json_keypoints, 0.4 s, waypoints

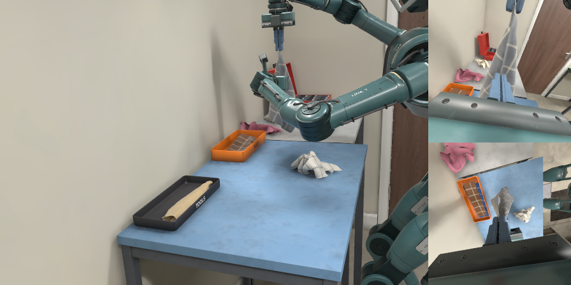R 520 -98 400, -1 -2 -100, -100 0 1, 2. L 516 -57 277, 1 -99 -15, -100 -1 -2, 2. Base. Camera 125 1398 499, 40 -87 -28, -92 -40 -7
{"right": {"points": [520.7, -95.9, 520.1, 530.7, -98.2, 400.1, 508.9, -98.3, 400.2]}, "left": {"points": [515.1, 61.3, 294.9, 505.3, -57.4, 276.3, 527.0, -57.2, 276.7]}, "base": [0.0, 0.0, 0.000]}

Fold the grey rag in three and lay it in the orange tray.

{"right": {"points": [520.6, -96.0, 520.4, 529.8, -98.3, 400.4, 509.8, -98.3, 400.5]}, "left": {"points": [514.9, 61.4, 294.8, 506.1, -57.3, 276.2, 526.1, -57.1, 276.6]}, "base": [0.0, 0.2, 0.000]}
